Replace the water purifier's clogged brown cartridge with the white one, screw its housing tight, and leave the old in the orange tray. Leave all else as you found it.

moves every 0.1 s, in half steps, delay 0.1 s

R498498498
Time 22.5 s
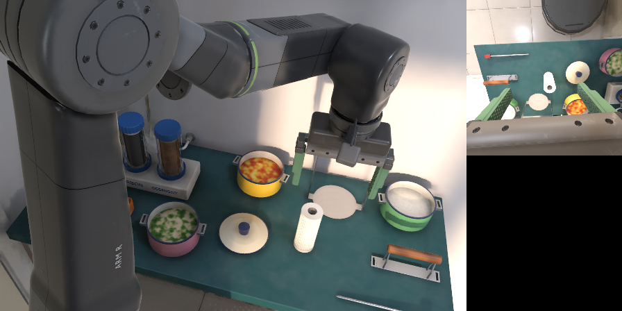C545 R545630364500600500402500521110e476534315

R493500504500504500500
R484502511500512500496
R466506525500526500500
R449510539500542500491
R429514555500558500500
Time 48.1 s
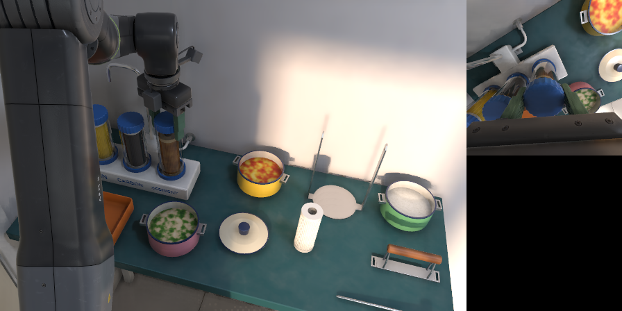C545 R470657427500600500580500440058e456546352

R500404498
R500392498
R502396498
R505414495
R520442490
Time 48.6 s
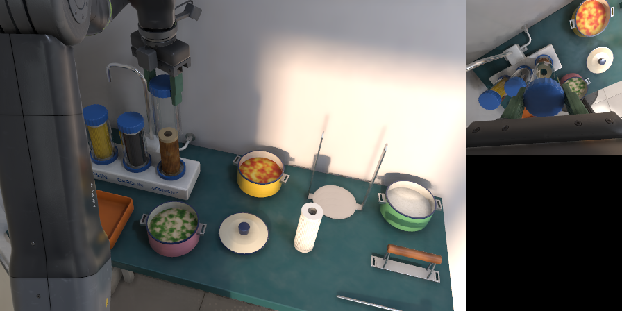C545 R470632426500600500580500440058e456541342

R537468482500502500500
R562498471500506500500
R578522464500508500500
R584548463500508500500
R581568466500508500500
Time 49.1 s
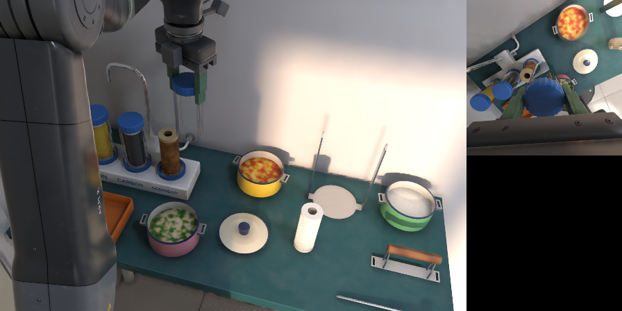C545 R484630420500600500577500436058e460539337

R564590471
R543602479500504498500
R522608487
R509606494
R501590496
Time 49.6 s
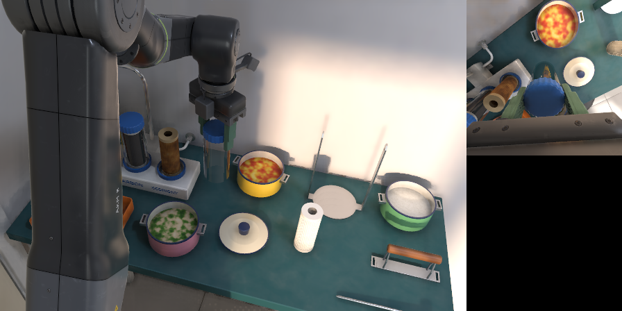C545 R497656415500600499574500433058e467543345

R499570496
R498544498
R500526498
R500510498
hold
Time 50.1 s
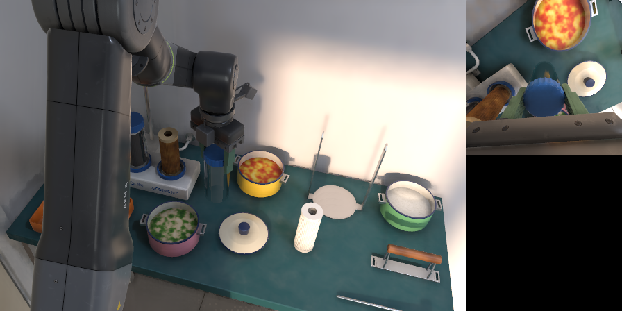C545 R497671415500600500574500433058e468548354

hold
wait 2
R500504498
R500510498
R500514498
R500512500500500500516
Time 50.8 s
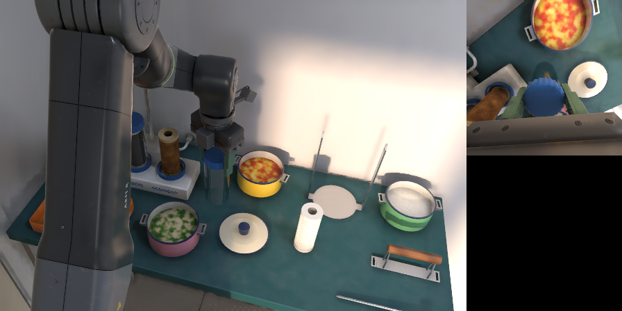C545 R497673415500600500574500433058e469549355

R500508498
hold
hold
hold
hold
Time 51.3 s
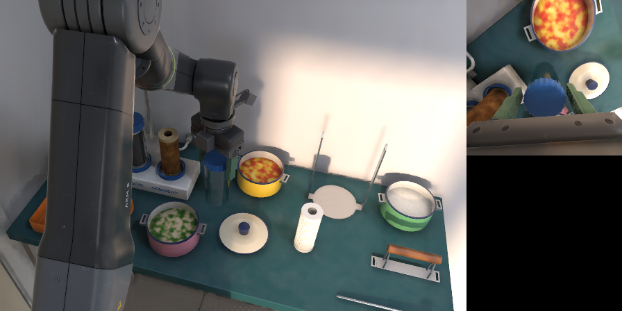C545 R497674415500600500574500433074e469550356

R500496498
R500486498
R500474498
R498452498
R496434501
R485428505
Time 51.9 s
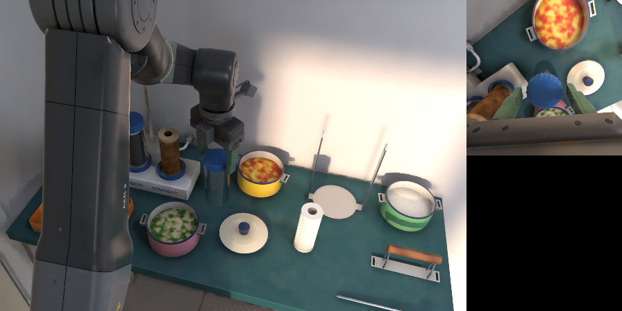C545 R497667415500600500574500433074e468547353

R468434513500500500494
R440448524
R419464533500500500491
R411474534
R416480531
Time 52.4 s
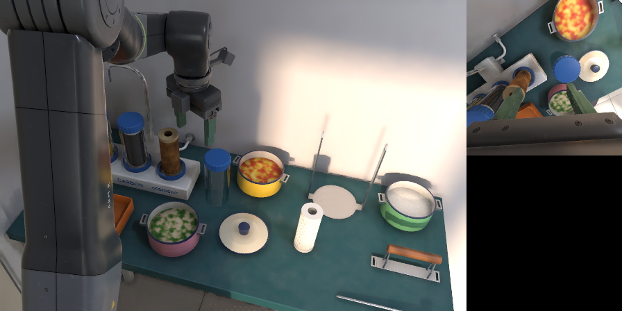C545 R481653422501600500574499433065e460543347

R434492525
R453504518
R475512509
R490516502
R498512498500500502497
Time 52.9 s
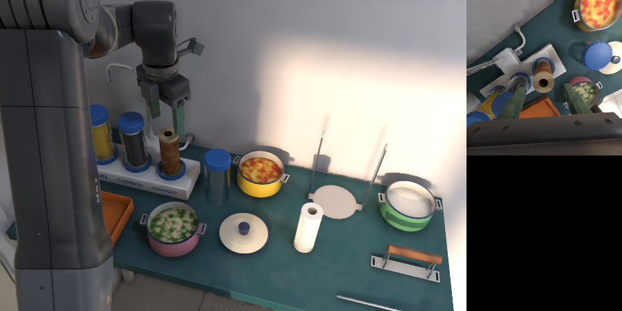C545 R470653426501600500574499433065e456545349

R500504498
hold
hold
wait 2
R502506498
R502516500
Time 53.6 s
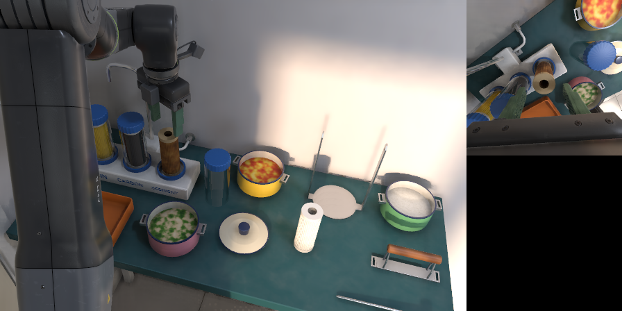C545 R470655426500600500574500433062e456545350

R502532500
R500544500
R500550498
R500546498
R502532498502500500500
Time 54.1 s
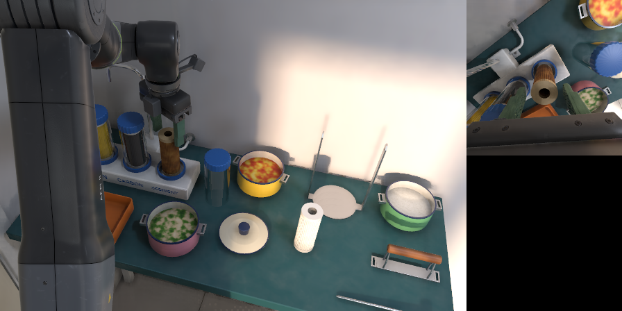C545 R470664427500600499574500433062e455548355

R502518498502500500460
R499508496500500500460
R500502498500500500460
R500498498500500500460
R502498498500500500490
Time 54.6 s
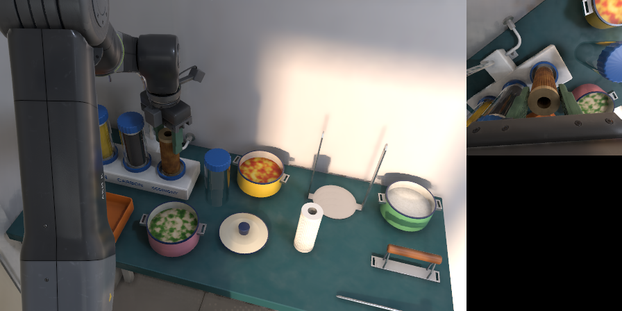C545 R470669427500600500574500433043e455550358

R502498498500500500490
R500496498500500500490
R500488498
R500476498
R502456498
R500438498
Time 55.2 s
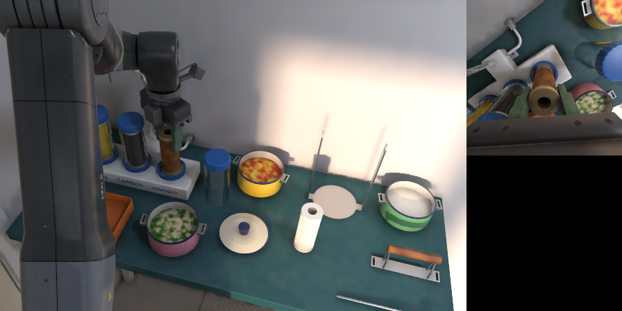C545 R470667427500600500574500433043e455549357

R495428493
R487432486
R471452475
R454474464
R436494447
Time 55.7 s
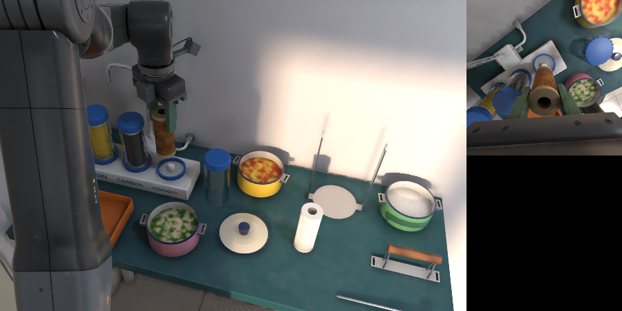C545 R467651424500600500574500433043e454543347

R422506438
R415514431
R413514430
R415514429
R417518431
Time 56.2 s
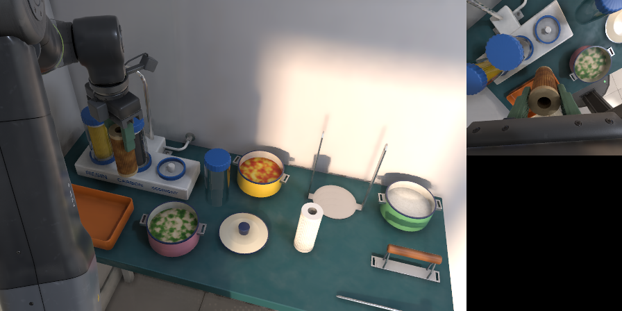C545 R446653409501600500574500433043e447538335

R429532441
R444546452
R464552471
R480552484
R495540493
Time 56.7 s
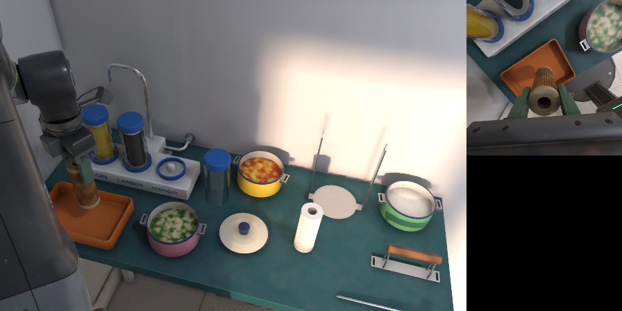C545 R429663395500600500574500433043e440538331

R499524496
R502510498
hold
hold
hold
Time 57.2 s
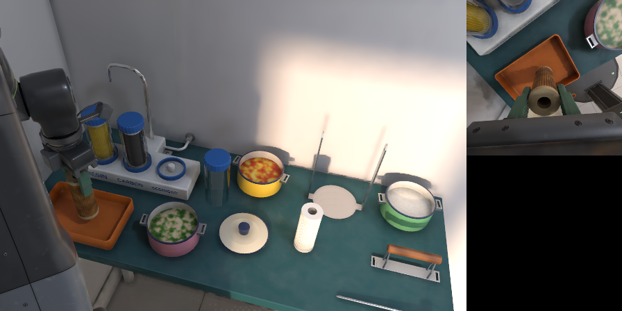C545 R428669394500600500574500433043e438540335

R502508498
R502520498
R500532498
R500536500
R502530500
R502520498502500500519
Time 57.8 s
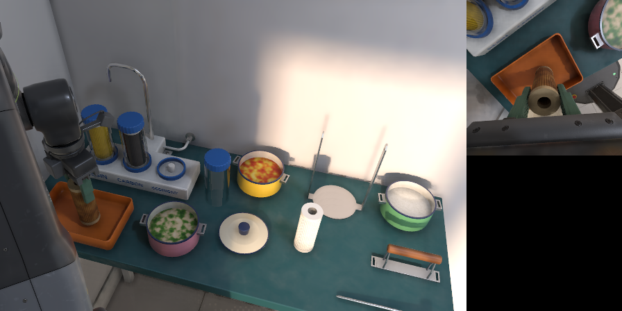C545 R428675394500600500574500433043e436542340

R502508498
R502502498
hold
hold
hold
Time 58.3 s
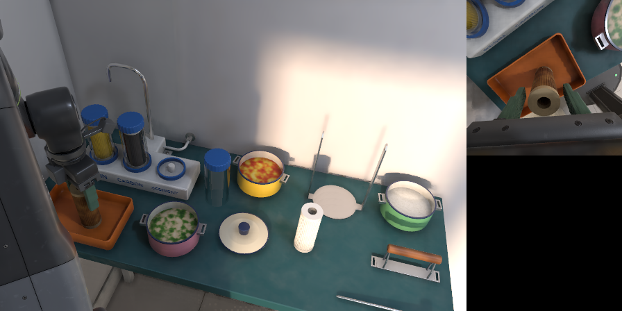C545 R428678394500600500574500433062e435543342

R502496498
R502488498
R500474498
R500454500
R504438499
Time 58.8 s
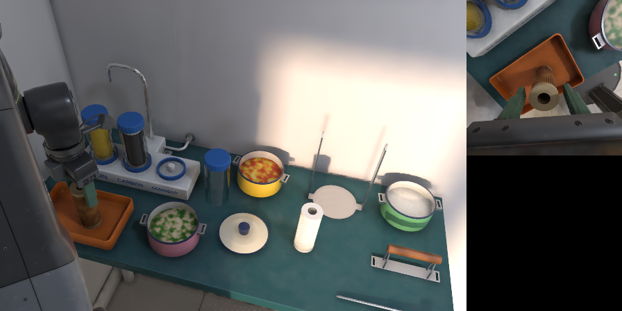C545 R428675394500600500574500433062e435542340

R518440496500502500500
R534452495500504500500
R560472494498506500500
R584488491500508500500
R604496489500512500500
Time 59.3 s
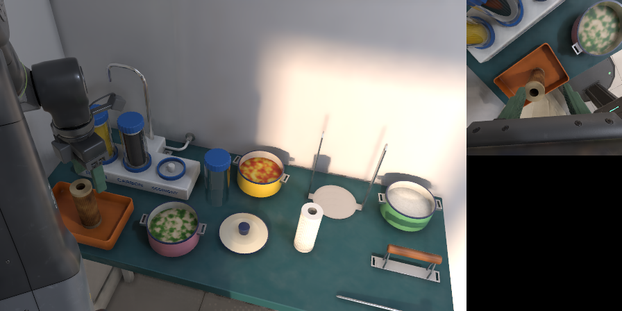C545 R437663393500600500572500431062e443537330

R616496489500512500500
R620496488500512500500
R620496488500512498500
R618496489500512498500
R618496489500512498500
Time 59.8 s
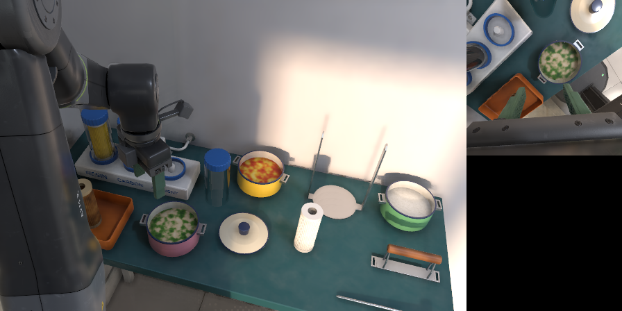C545 R471662390499600500563500422062e456535329

R620498488500512498500
R620498488500514498503
R620496490500514498500
R620496490502512498500
R620498488500512498500
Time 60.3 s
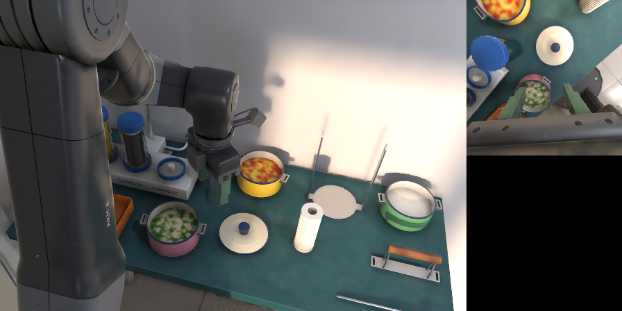C545 R499661387499600500554500416062e466536331

R618498489500512498500
R618496491500512498500
R618496489500512498500
R610498490500512498500
R598498491500510498500
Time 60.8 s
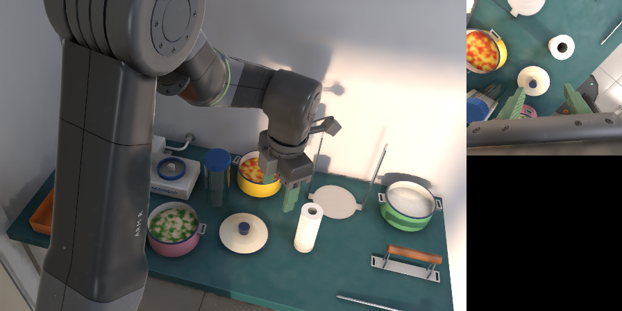C545 R531660384499600500545500410065e480540334

R576504493500508498500
R554514493500506498500
R528520496
R510518498
R502510500
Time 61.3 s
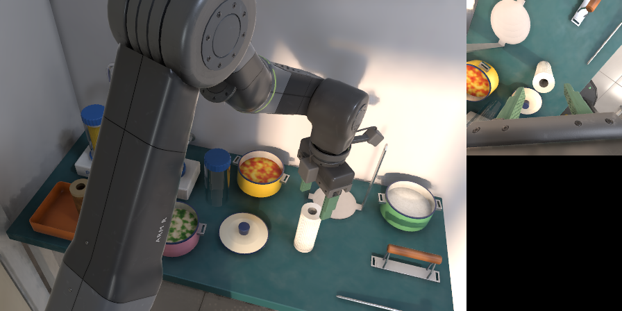C545 R546664383500600500540500408065e491545339

hold
R498498498
hold
hold
R498506498
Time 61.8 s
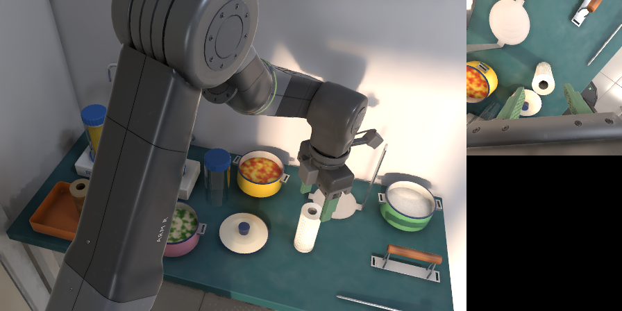C545 R546665383500600500540500408065e491546339

R496516499
R496532499
R496544499
R496548499
R498544498
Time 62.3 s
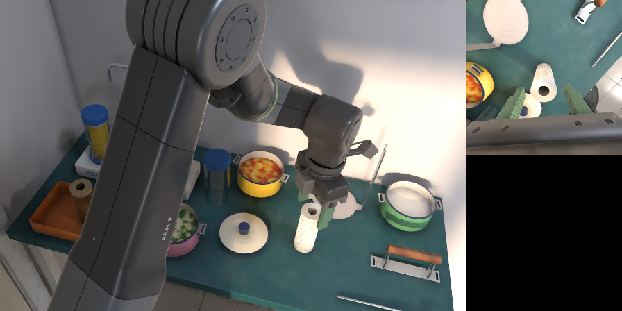C545 R546673383500600500540499408065e494548342

R498532498
R498520498502502500460
R498508498502500500460
R500500498500500500460
hold
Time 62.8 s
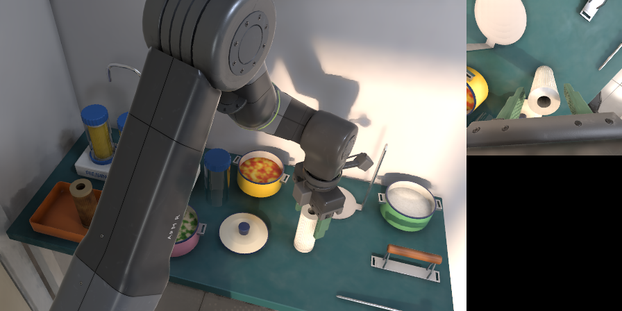C545 R546679383500600500539500408065e496551346

R498498498500500500460
R498498498500500500490
R498496498500500500490
R498488498500500500490
R498472498
R498446498
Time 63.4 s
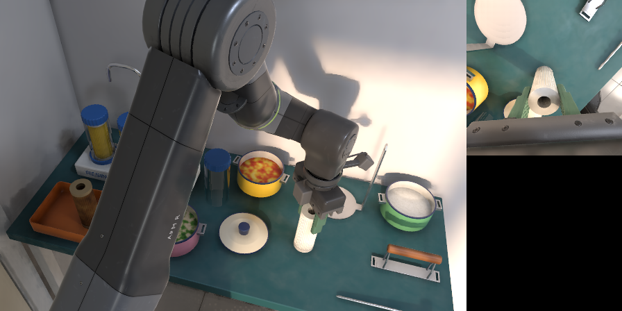C545 R546678383500600500539500408042e496551345

R494426499
R481422498500498500500
R460430496500494500500
R429454492500490500500
R404476489500486500500
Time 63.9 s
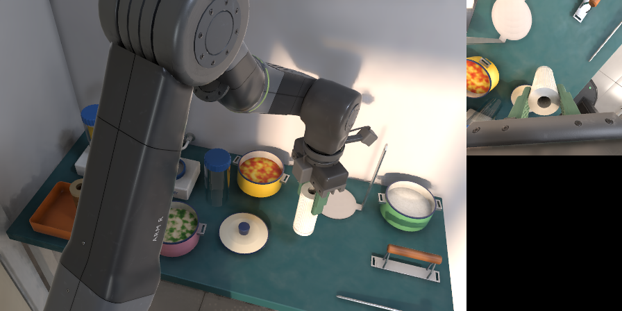C545 R542661383500600500541500409042e488543337

R385490488500484500500
R378496492500484502500
R375498498500482502500
R378498510500480502500
R382498530500480500500
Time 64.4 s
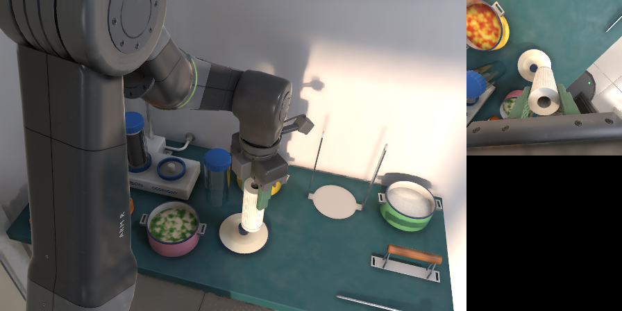C545 R513658381500600500554500416042e471536328

R388500551500480500500
R402500573500480502500
R416498588500480502500
R429498602500480502500
R438500608500482502500
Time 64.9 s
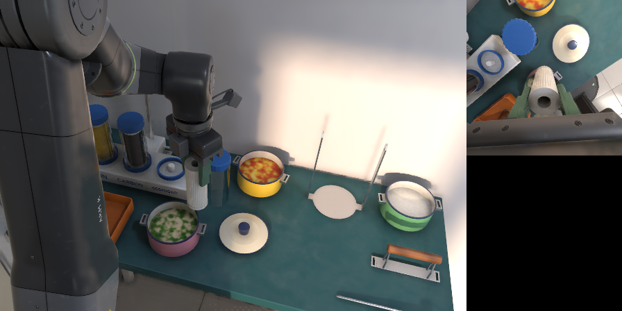C545 R485658396501600500569499427042e461537332

R447500604500484502500
R454500595502484502500
R462506577502488502500
R473514556502492500500
R485518529
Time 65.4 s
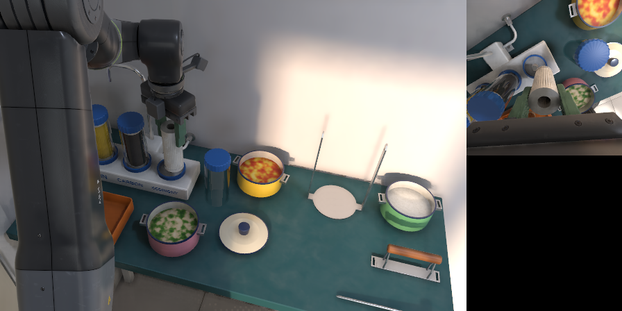C545 R471659424500600500579500439042e456546352

R494518511500498500500
R500510502
hold
hold
hold
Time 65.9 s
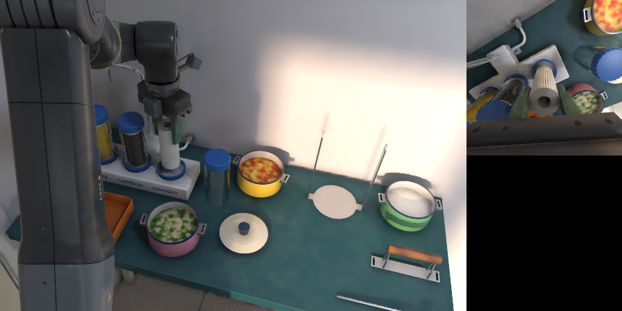C545 R470662427500600500580500440042e455548354

R500502498
R500506498
R502508498
R502508498
R500510498
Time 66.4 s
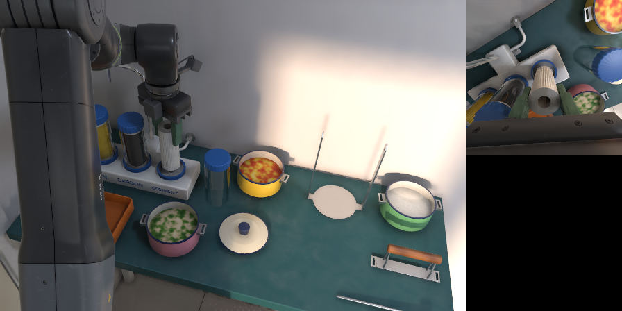C545 R470664427500600500580500440042e455548355

R500510498
R500510498
R502508498
R502508498
R500508498
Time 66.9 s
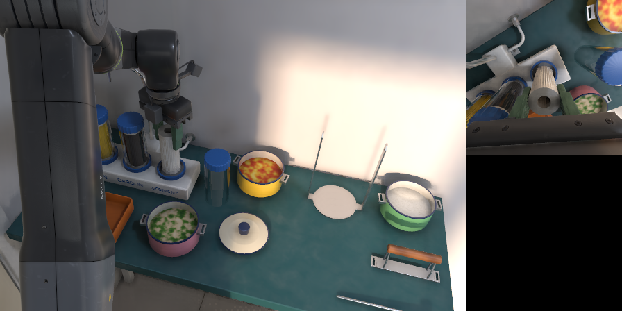C545 R470667426500600500580500440042e455549356

R500508498
R500508498
R502508498
hold
hold
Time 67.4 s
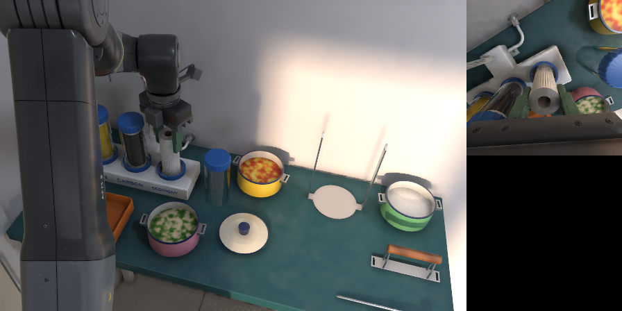C545 R470669427500600500580500440042e455550358

R500498498
hold
hold
hold
R502498498500500500520
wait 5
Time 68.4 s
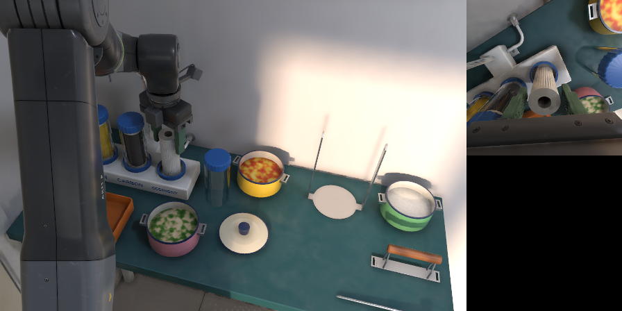C545 R470669427500600500580500440062e455550358

R500496498
R500488498
R500472498
R500448498
R505436495
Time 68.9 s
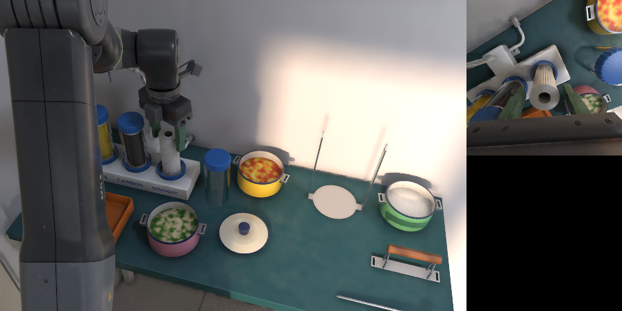C545 R470665426500600499580499440062e455549356

R518442490502502500500
R537460482500504500506
R560482474500506500500
R579496466500506500511
R588502462500508500500
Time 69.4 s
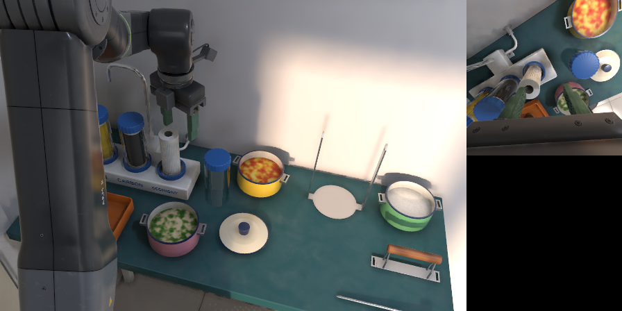C545 R482655421500600500578500437073e461544348

R582504463500508500500
R565512469500506500500
R545518479
R522520489
R507516495500502498503
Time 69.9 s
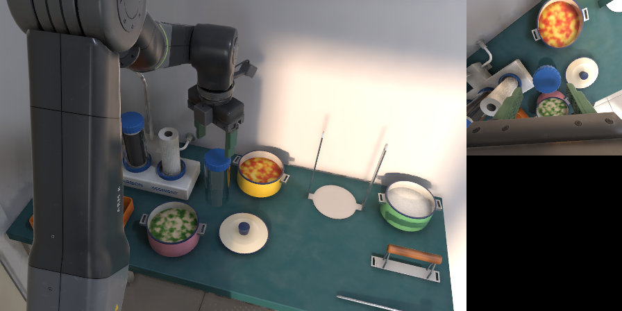C545 R497658415500600500575500434073e467544346

hold
R500502498500500500500
hold
hold
R500498498
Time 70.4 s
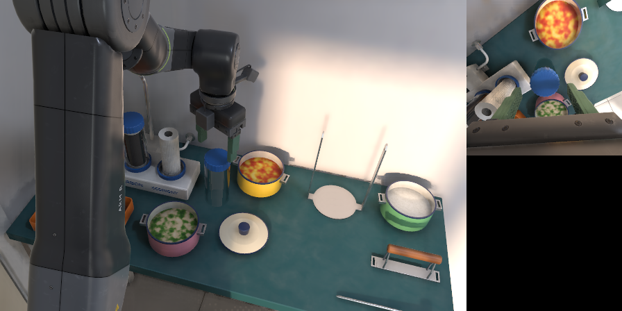C545 R497660415500600500574500433076e467544348

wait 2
R500506498
R502516498
R502532498
R502544498
R500548498
